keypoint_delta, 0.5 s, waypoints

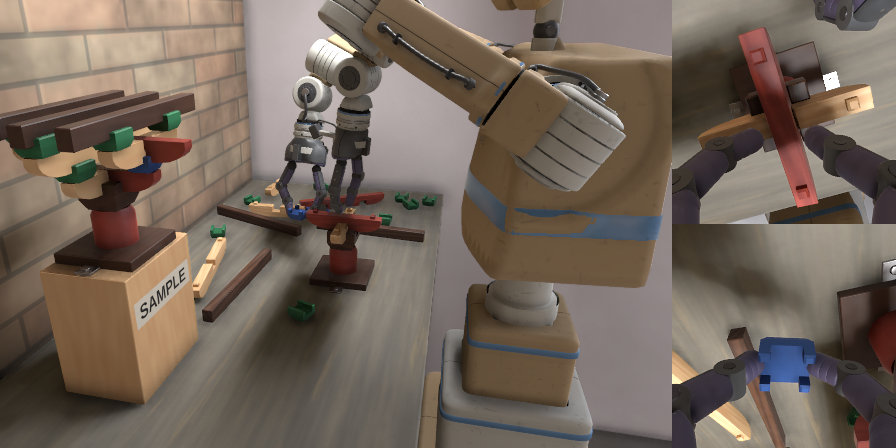R -75 380 1024, -12 96 -23, 88 0 -48, 26, tips 0 -21 145, 0 22 146. L 18 333 937, -8 100 5, 47 -1 88, 26, tips 0 22 145, 0 -21 146. Base. Camera 487, 0 37 93, 100 -1 0

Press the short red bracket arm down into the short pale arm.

R500500500512501492486501506t500526487i500459478 L506494481506494525467494548t500501500i500500500
